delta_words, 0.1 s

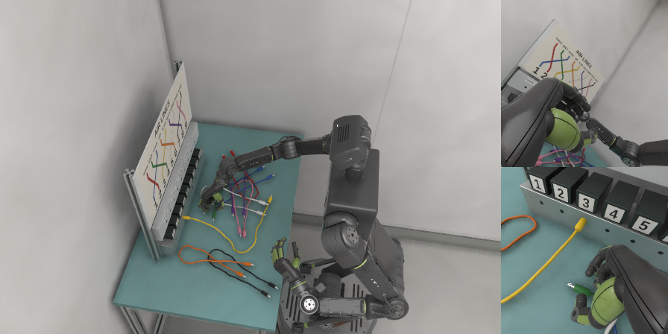R -189 1711 1175, 15 87 -47, -98 19 4, 17, tips 17 24 106, 17 69 107, 6 43 74, -10 40 66, -22 39 60. L 114 1495 884, 11 -7 99, 86 51 -6, 29, tips 15 -25 125, 21 -69 125, 4 -69 125, -12 -69 122, -27 -71 109. Base. Camera 1746, -1 77 64, 100 2 0

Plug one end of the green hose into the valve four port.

R down 13 away 4 tipaway 1 cw 2 tipleft 9 open 1t500500500i500500499m500500500r500500500l500500500 L right 0 tipaway 0 open 1t500500500i500500501m500500500l500500500 B500500500
